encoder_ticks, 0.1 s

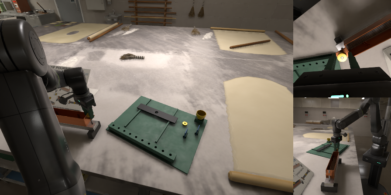R joints 25 34 84 0 62 60, 481 -269 146, 0 0 -100, 100 9 0, 36. Torso joints 482. Base. Camera -110 -66 677, 53 -59 -61, -74 -67 0
2332,2439,3004,2047,2748,2731,36,482,0,0,2048

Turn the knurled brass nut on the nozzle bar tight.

2333,2440,3004,2046,2749,2434,36,482,0,0,2048
